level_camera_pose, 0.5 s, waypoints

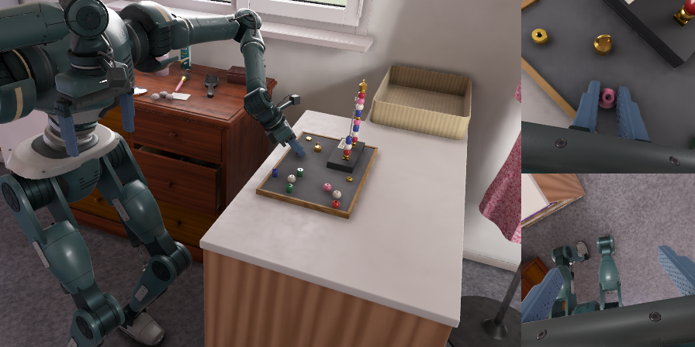R -259 384 734, 0 100 0, -57 0 -82, 110. L 149 657 1224, 64 76 12, 20 -1 -98, 20. Base. Camera 685, 3 52 85, 100 -5 0
R435596434500600500443500418110 L537664556564576512520499402020 B500500500

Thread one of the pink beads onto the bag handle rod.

R435596433 L537656556563576512520499402000
